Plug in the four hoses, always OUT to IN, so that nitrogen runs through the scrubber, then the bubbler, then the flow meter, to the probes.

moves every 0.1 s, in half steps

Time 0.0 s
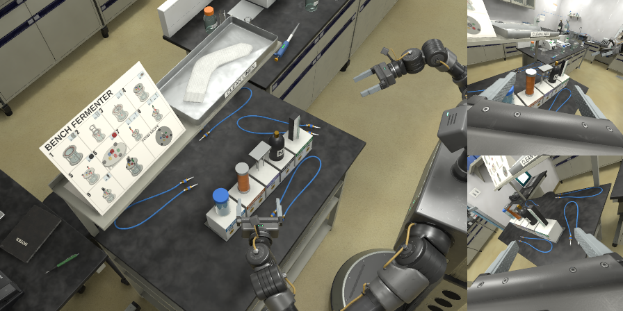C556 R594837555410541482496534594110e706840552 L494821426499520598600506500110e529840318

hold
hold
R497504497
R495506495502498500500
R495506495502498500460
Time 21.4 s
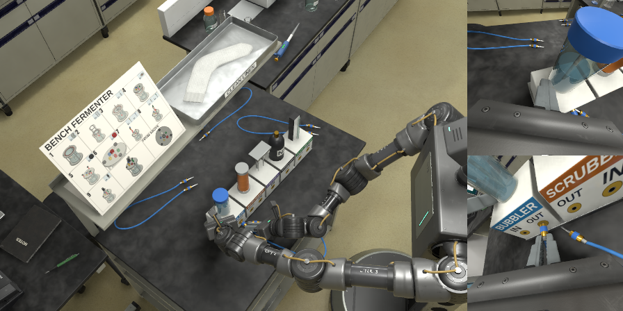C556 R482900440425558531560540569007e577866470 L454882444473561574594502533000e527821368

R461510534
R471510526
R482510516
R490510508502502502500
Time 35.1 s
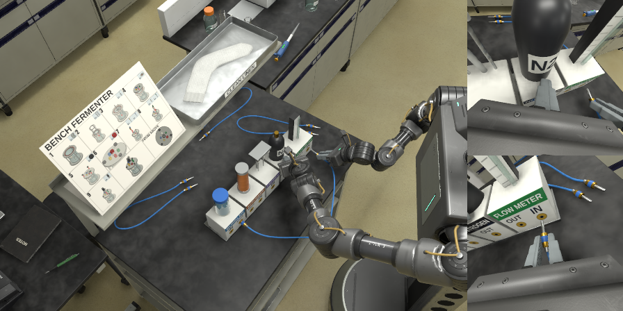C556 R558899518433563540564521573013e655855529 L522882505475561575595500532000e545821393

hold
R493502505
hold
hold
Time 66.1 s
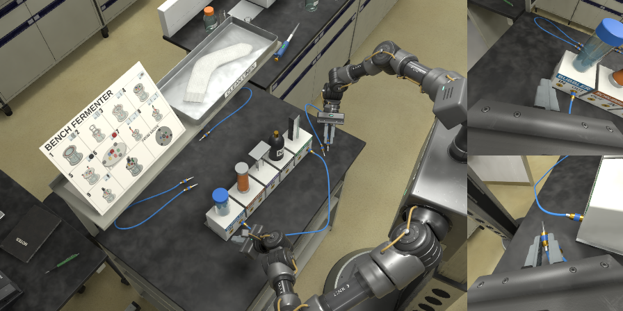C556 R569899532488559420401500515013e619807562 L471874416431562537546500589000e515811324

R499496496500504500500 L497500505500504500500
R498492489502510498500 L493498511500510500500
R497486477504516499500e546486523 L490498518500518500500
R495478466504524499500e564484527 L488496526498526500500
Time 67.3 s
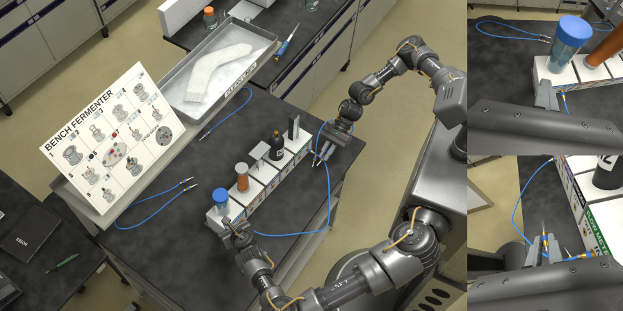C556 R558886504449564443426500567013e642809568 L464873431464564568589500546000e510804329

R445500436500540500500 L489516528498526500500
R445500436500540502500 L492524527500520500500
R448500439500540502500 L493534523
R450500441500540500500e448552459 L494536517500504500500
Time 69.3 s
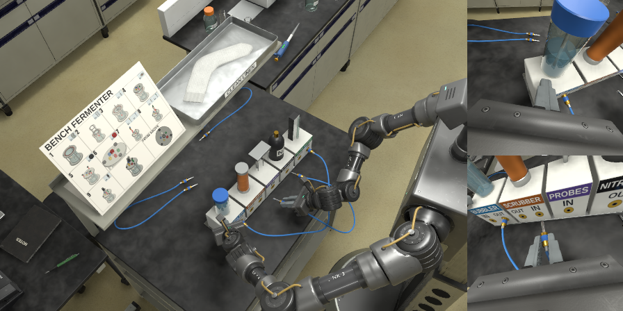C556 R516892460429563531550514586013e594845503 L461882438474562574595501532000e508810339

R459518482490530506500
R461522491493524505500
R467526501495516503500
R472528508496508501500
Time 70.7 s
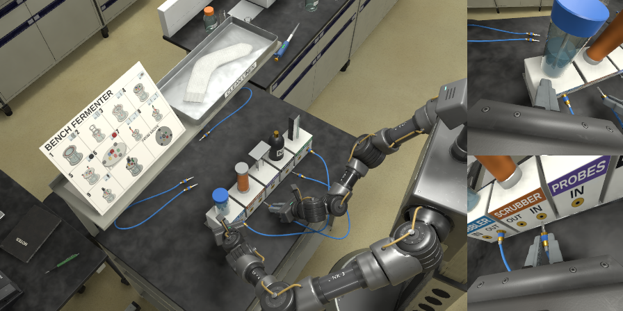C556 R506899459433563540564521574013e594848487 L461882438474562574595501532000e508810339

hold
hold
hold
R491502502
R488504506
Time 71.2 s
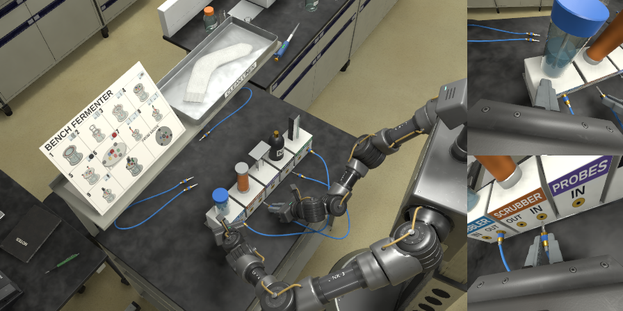C556 R506900460433563540564521574013e594848487 L461882438474562574595501532000e508810339

R483504511
R483504512
R480504516
R480504514500500498500
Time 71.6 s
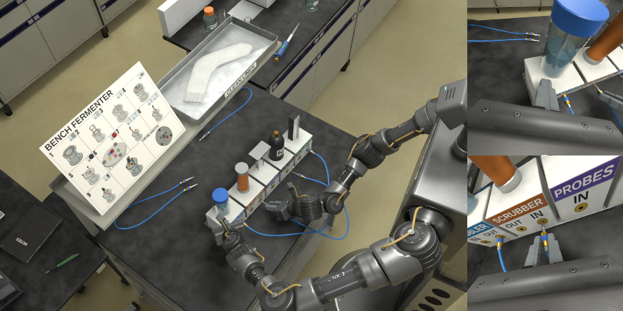C556 R503900462433563540564521574013e594848487 L461882438474562574595501532000e508810339

R483502512
R486502509
hold
hold
hold
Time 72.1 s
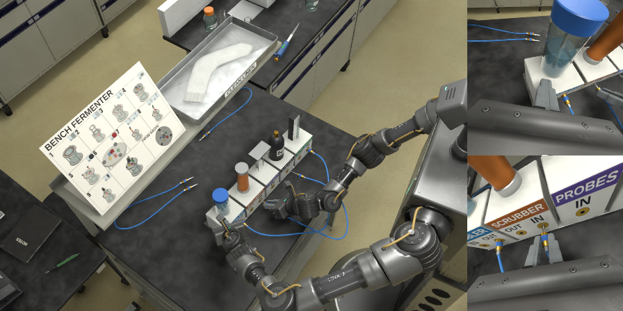C556 R502900463434563540564521574013e594848487 L461882438474562574595501532000e508810339

R483504511
R475504519
R470504524
R469504526
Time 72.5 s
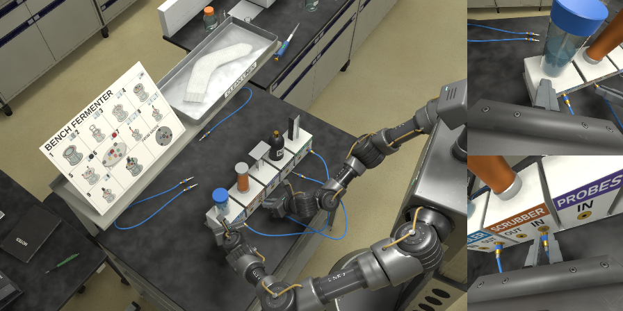C556 R500900465434564540564520574013e593848487 L462882438474562574595501532000e508810339

R467504529
R461504534
R461504534
R466504533 L498534500
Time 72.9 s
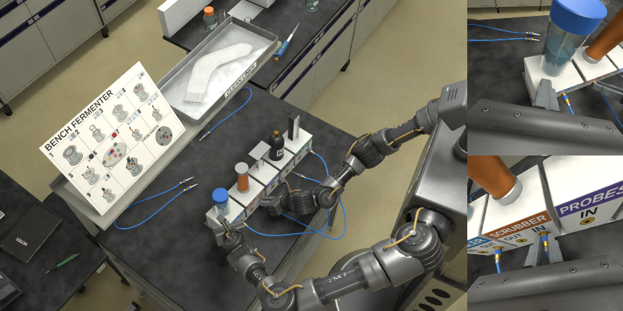C556 R498900467435565539564520574013e593848487 L462882438474562574595501532000e508810339

hold
R471504526 L497534497
R477504519
R487504513 L496534501
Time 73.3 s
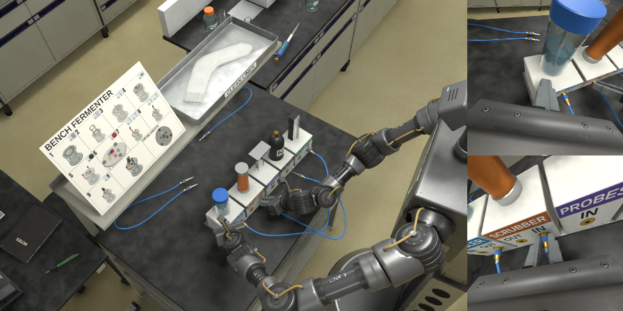C556 R498900467435565539564520574013e593848487 L462882438474562574595501532000e508810339

R493504505 L496534499
R498504500 L499534496
R500504498
hold
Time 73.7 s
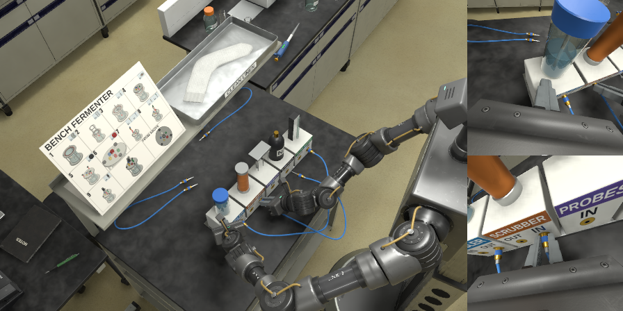C556 R498900467433563540564521574013e593848488 L461882439474562574595501532000e508810340

hold
R496502501500500500500
hold
hold
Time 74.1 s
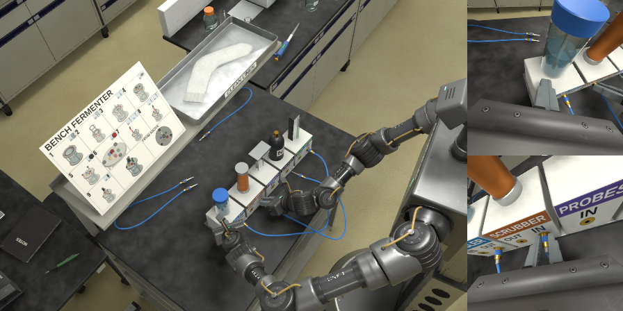C556 R498900467433563540564521574013e593848488 L461882438474562574595501532000e508810339

hold
R496504501
hold
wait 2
R496504501500500500518
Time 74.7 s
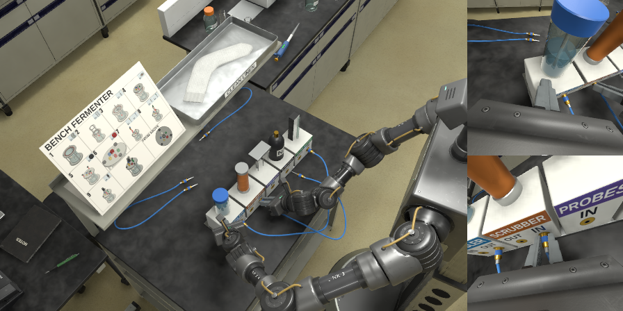C556 R498900467433563540564521574013e593848487 L461882438474562574595501532000e508810339

hold
hold
hold
hold
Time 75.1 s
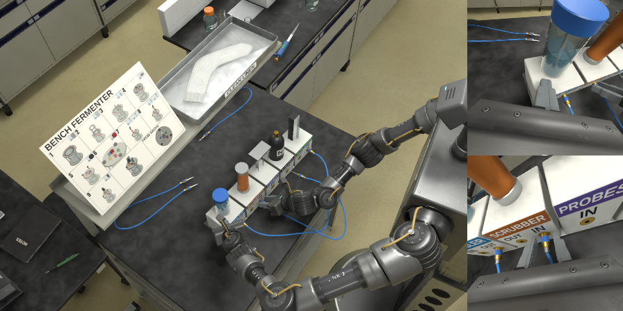C556 R498900467433563540564521574031e593848488 L461882438474562574595501532000e508810339

R498496498500500498500 L501528494
R504486493 L502518492495500497500
R510474492 L506504493496500499500
R518462494500498500500 L513486495498500500500
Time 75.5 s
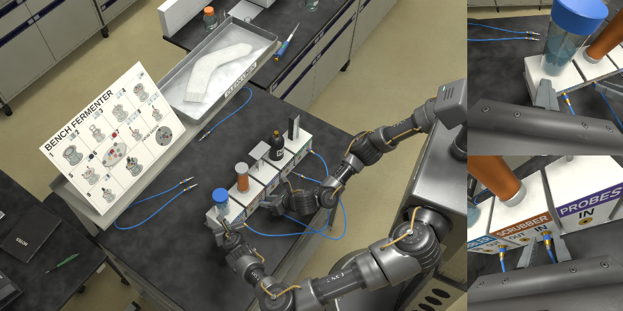C556 R499896466433563540564521574031e593847489 L462882437474562574595501532000e508810338

R531452507500492502500 L528472502502498502500
R546450523502486502500 L546462513503496505531
R559460548503480503500 L569476522503494505500
R566472569503476503500 L584490536503494503500
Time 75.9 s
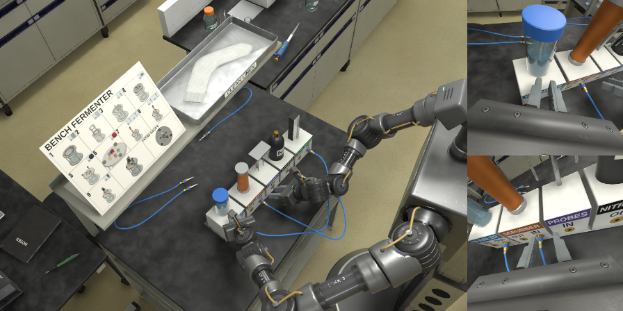C556 R509887471428562533555521581031e595844506 L472876440471560574594503535022e509809334

R569480584503474503500e571492629 L590510545502492500500
R570480590506474501500e587490623 L590516556502488498500
R570480590508476502500 L587518561500484498500
R569480592508478502500 L584520564501482496500
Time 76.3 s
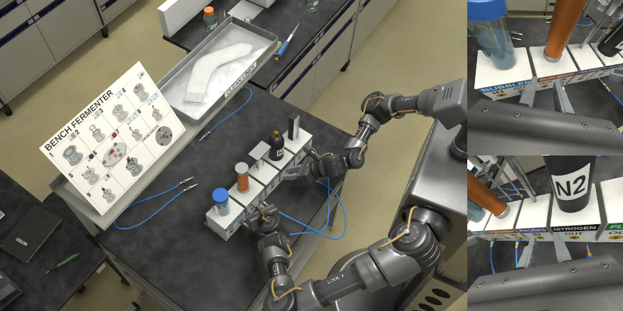C556 R523883489423560522539518590031e611842532 L490879452464560572590501544031e511817339

R570482590508480500500 L578522569501480496500
R570480590510480500500 L576524573501476496500
R570478590510480500500 L575526575499476496500e524560594
R570478590508480500500 L574528572499476496500
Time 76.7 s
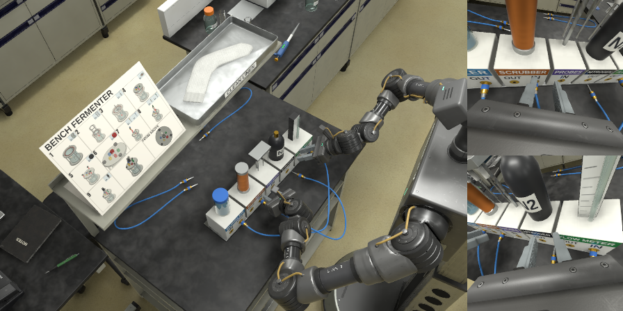C556 R537878508420558515526511596031e631833551 L506884467455561565582499557031e515829355

R565482583508482502500 L572526572498474498500
R560486571508484502500 L574528570498474498500
R545488553506486501500 L577526569498474500500
R530490538502490500500 L575528566498474500500
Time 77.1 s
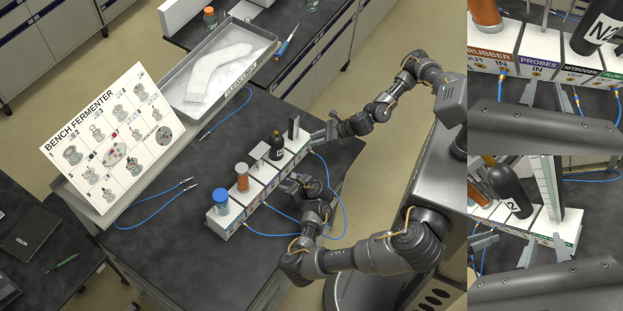C556 R548875522418557509515507599031e649820563 L521890481445563555570498572031e523839377

R515496522502494500500 L575528568496474499500
L575528568496474499500
L572524562498478500500
L562520551498480500500
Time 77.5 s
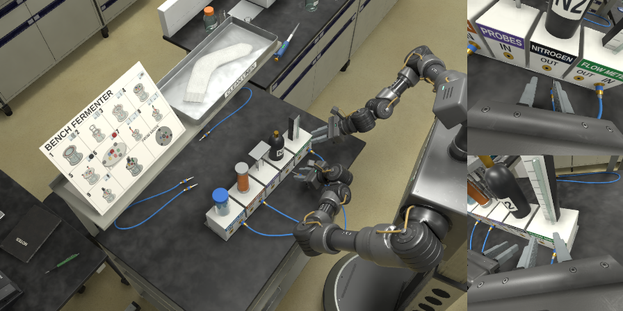C556 R550875524418557508514506599031e652818564 L536895495437564544557499582031e536842402

L547516537498484500500
L533510524498490500500
L518506512
L507502504500498500500
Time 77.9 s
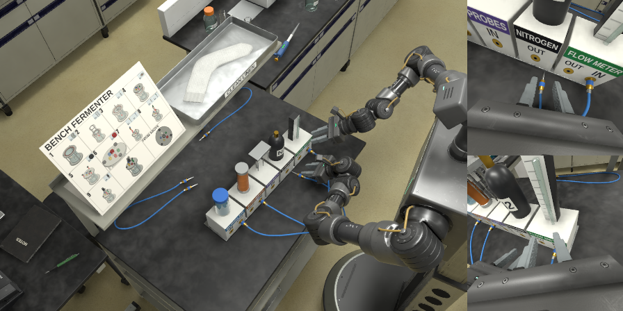C556 R550875524418557508514506599031e652818564 L542897500434564539551500586031e545843412

hold
hold
L498500500
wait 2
R504498499 L498500500
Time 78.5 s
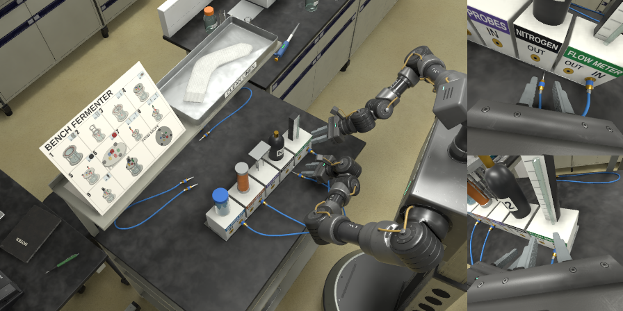C556 R550875524418557508514506599031e652818564 L542897500434564539551500586031e546843412

R505496497
hold
L500502500
hold
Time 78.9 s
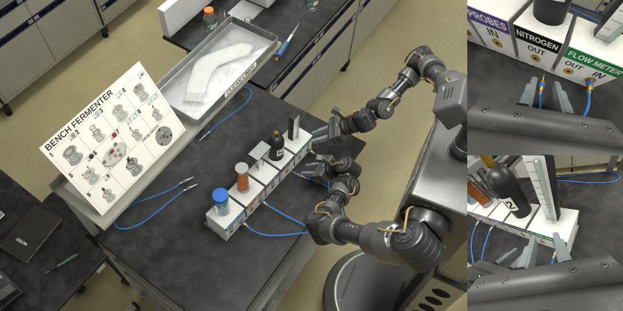C556 R550874523418557508514506599031e652818564 L542898500434564539551500586031e546843412

L500500500
R500500500 L500502500
L496512501
L491524504
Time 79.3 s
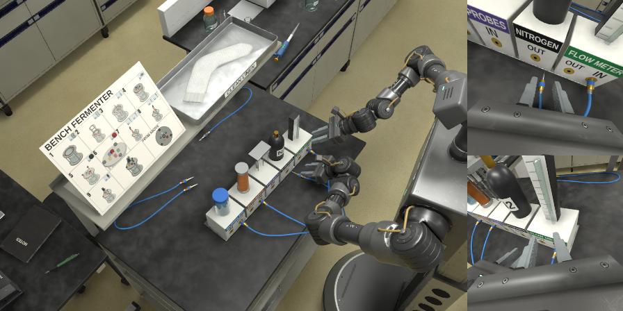C556 R550874523418557508514506599031e652818564 L541899500434564539551500586031e546843412

L487538505
L486546507
L488544506
L493534503
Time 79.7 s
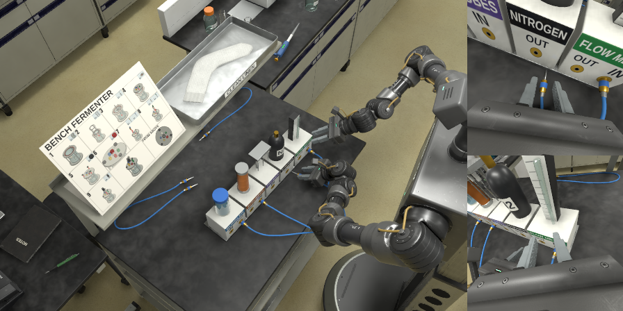C556 R550874523418557508514506599031e652818564 L538907501434564539551500586031e551846412

L498524502
L498516500
R500500500
hold
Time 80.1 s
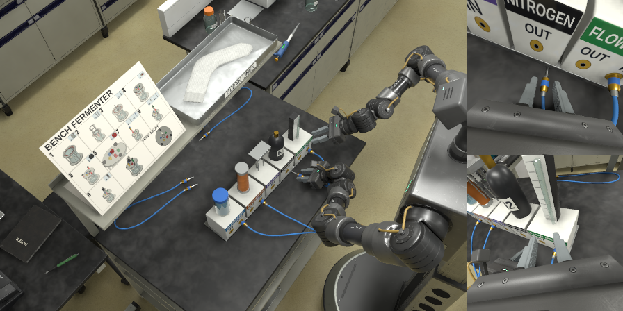C556 R550874523418557508514506599031e652818564 L538911501434564539551500586031e553847413

L500500500500500500469
hold
hold
hold
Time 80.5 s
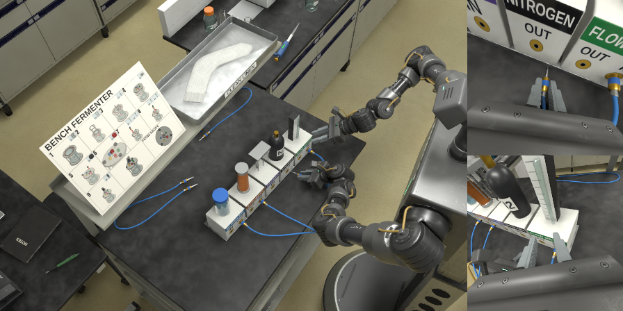C556 R550875523418557508514506599031e652818564 L538911501434564539551500586013e553847413

hold
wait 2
R500498502500500498500 L500494498
R498498508501502496500 L500486498
R496496518501504494500 L503472497500502498500
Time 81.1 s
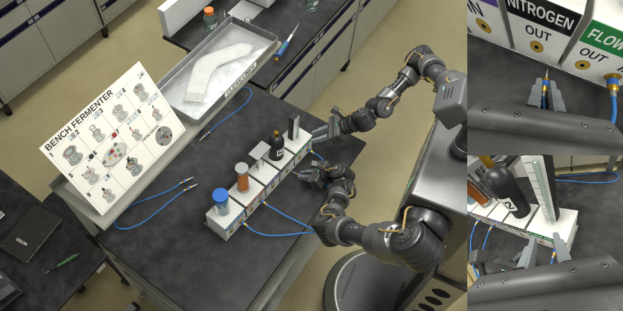C556 R550874524419558508514506599031e652817565 L538910501434564539551500586013e552847412

R497498524502504490469 L503458495502506498500
R491500531505506489500 L501442488504510501500
R486506534505506489500 L497432479504516501500
R482516527504504491500 L497436470504520499500
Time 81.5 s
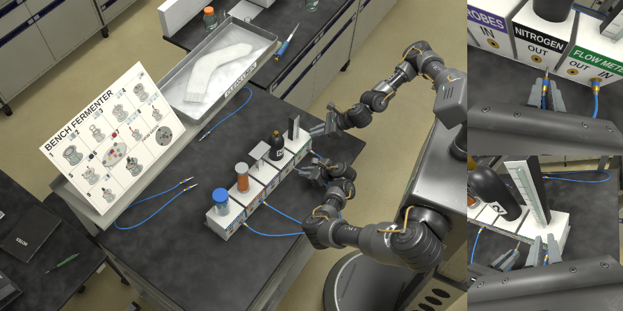C556 R548875530423563513518502598004e649813566 L539899499437563545557498582013e542843408

R481524520503502495500 L496456464502520500500e444484450
R483528511503502497500 L494484464500516502500
R488530506 L490508471498510502500
R493530503 L487524485496504501500
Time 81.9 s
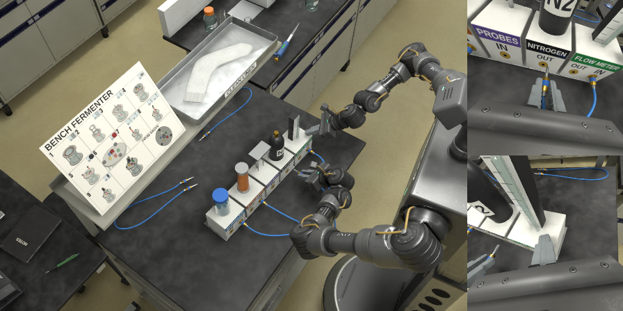C556 R545880533425565515520500598000e645815565 L537894492442563552566498575013e533841399

R498528500 L489532495
R500522500 L491526504496500499500
R504528501 L490518506
R504532501 L492512506
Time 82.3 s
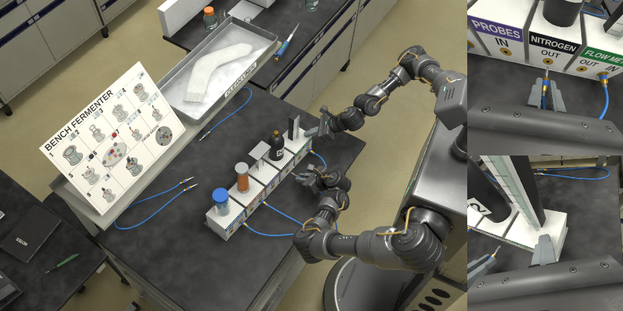C556 R544882533424563515520500598000e645817564 L535899492443564551566500575013e535843398

R504536501
hold
hold
hold
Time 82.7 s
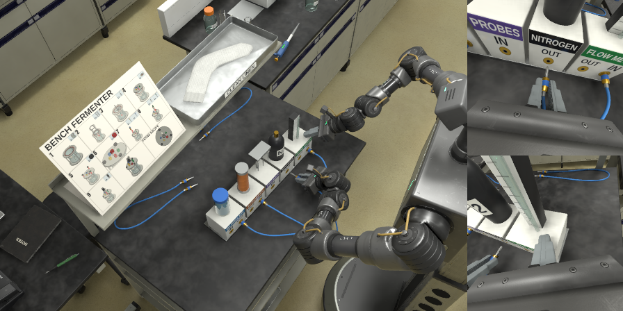C556 R544882533423562516520500598000e645818564 L535900492443564551566500575013e535844398

hold
hold
L494502507
L494502509
hold
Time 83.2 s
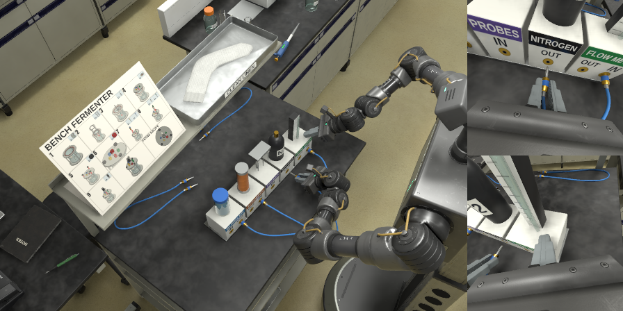C556 R544882533423562516520500598000e645818564 L535900492443564551566500575013e536844398

hold
L497502503
hold
L495504505500498500500
L492506506502498502500
L490506510
L485506513
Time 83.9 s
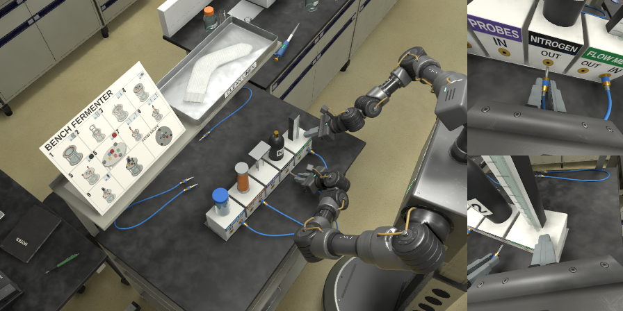C556 R544882533423562516520500598000e645818564 L534900493441563551566500575013e536843399

L482504514500500500500
L482504516
L482504516
L486502515
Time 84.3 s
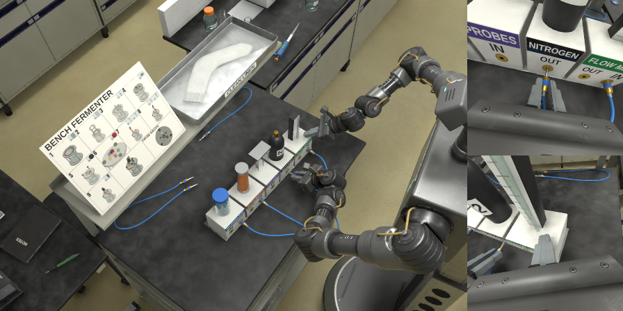C556 R544882533423562516520500598000e645818564 L531900495441563551566500575013e536844399

L489502512500500500500
hold
hold
R505538503 L484502515
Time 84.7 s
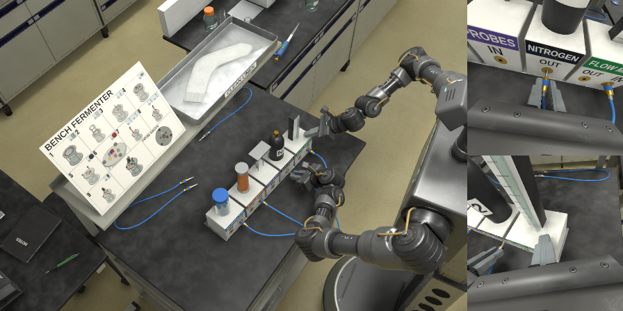C556 R544882533423562516520500598000e645818564 L530900496441563551566500576013e537844400

L477502521
L471504526
L469504526
L465504529
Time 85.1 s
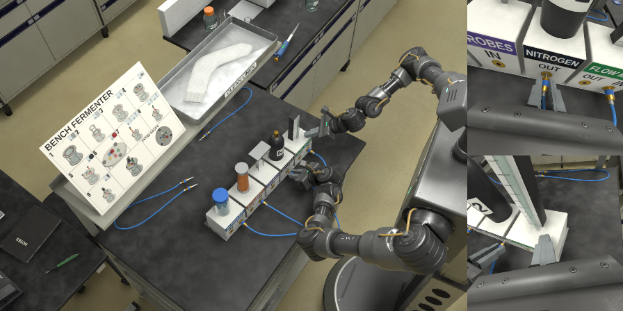C556 R544882532423562516520500598000e645818564 L528900498441563550566501576013e538844401

L462504532
L465504529
L467502527
hold
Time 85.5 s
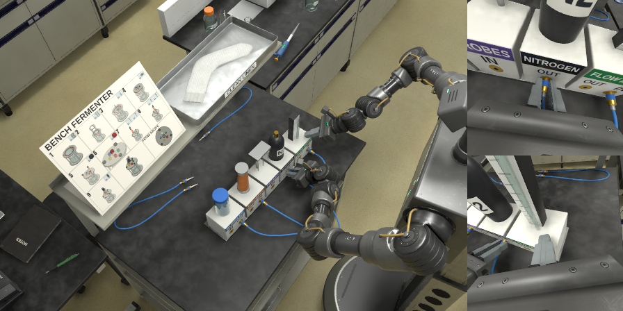C556 R545882532423562516520500598000e645818564 L526900499442565550566501575013e538844401

hold
L477502519
L485502513
L492502506
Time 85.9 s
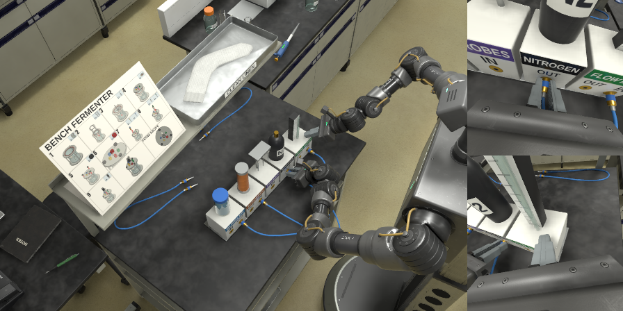C556 R544882533423562516520500598000e645818564 L526900500442564550566501575013e538844401

L500502500
L502504500
hold
hold
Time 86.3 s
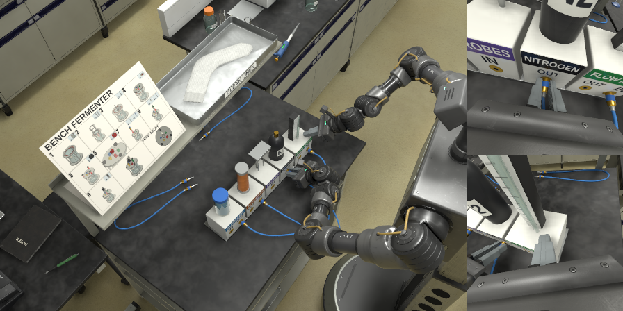C556 R543882533423561516520500598000e645818564 L526900500441563551565500576013e537843401

L497502503
hold
hold
hold
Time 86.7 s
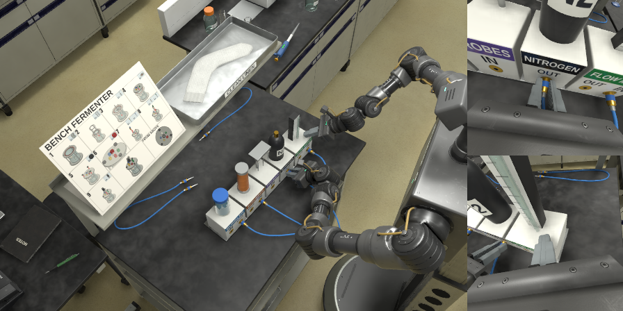C556 R544882533423561516520500598000e645818564 L526900500441563551566500575013e537843401

L497504503
hold
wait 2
L497504503500500500518
hold
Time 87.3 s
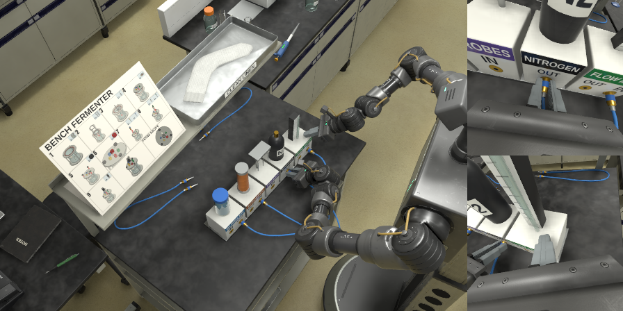C556 R544882533423561516520500598000e645818564 L526900499441562551566500575019e537843401

hold
hold
hold
R506532501 L500498502
R508522502499500494500 L505490497
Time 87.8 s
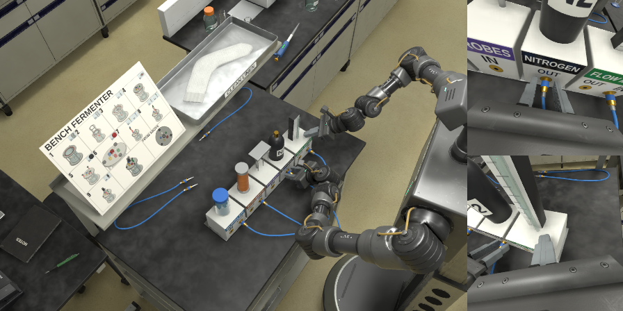C556 R544882533423562516520500598000e645818564 L526900499441562551566500575031e537843401

R509506506499500496500 L508476492
R510486510498500500500 L509464486
R513468525497500505500 L510450476500502500500
R519454541497500512538 L507438463502504500500
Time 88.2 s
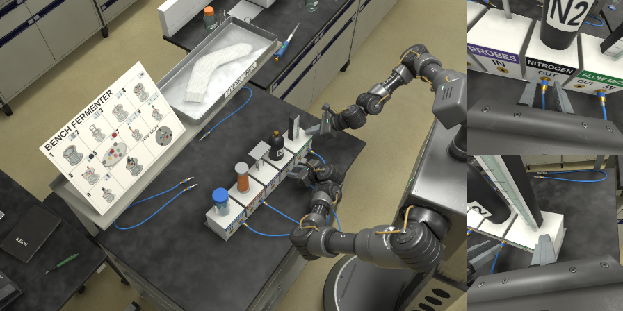C556 R546879535422561515520502598000e649815565 L528893497441563552566500575031e533841398

R529462562497498514500 L499430449502508500500
R535478578496494516500 L491432440504510501500
R543490592499488514500 L483438441504510501500
R548498593502482509500 L481448448504510501500
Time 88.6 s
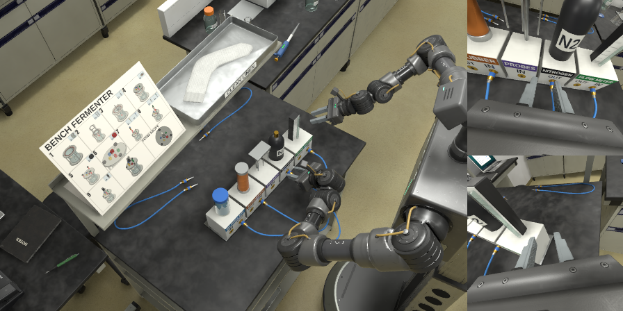C556 R552874550416553511516506599038e663807568 L527879485445561557571498571031e522834387

R555500591505478505500 L485462460502508500500
R560500586507476504500 L490474471502506500500
R558500577510476502500 L496486483
R552502569508478502500
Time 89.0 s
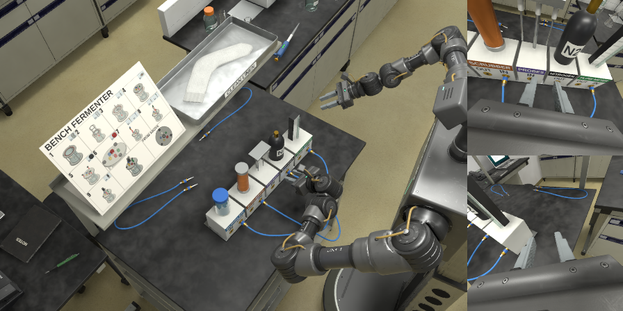C556 R564873568414550499500501600038e673799569 L525872479447560560574498567031e518832378

R537502552506484501500 L498500500
R524502536504490501500
R512500517502494500500
R505500505
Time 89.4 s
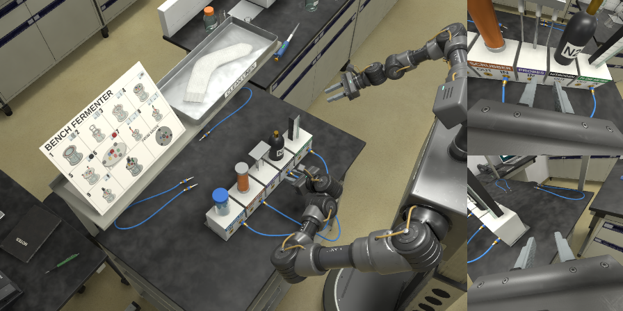C556 R570874577414550493491498600038e676797569 L525872479447560560574498568031e518832378

hold
R500500500
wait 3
L501500496
L503500495
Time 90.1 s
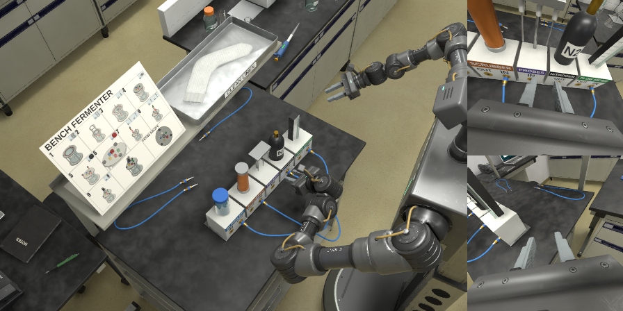C556 R570874577414550493491498600038e676796569 L525872478447560560574498568031e517832378

hold
hold
hold
B505500506
